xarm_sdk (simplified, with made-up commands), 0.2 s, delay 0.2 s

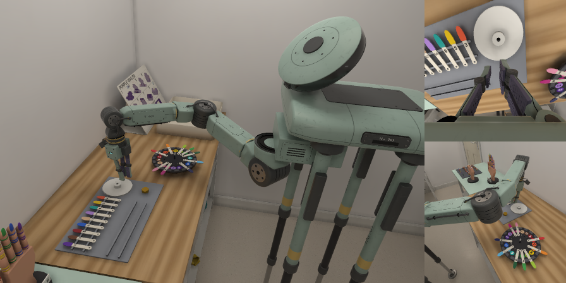R 778 -36 96, -12 4 -99, -30 -95 0, 17. Base. Camera 358 928 853, 7 -86 -50, -99 -12 7
arm.set_servo_cartesian([778.0, -36.4, 96.5, 180.0, 7.5, -17.5])
arm.set_gripper_position(119)
base.move(0.0, 0.0, 0.0)

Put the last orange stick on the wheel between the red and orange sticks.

arm.set_servo_cartesian([809.7, 24.1, 57.0, 180.1, 8.0, -1.6])
base.move(-0.1, -0.2, 0.0)
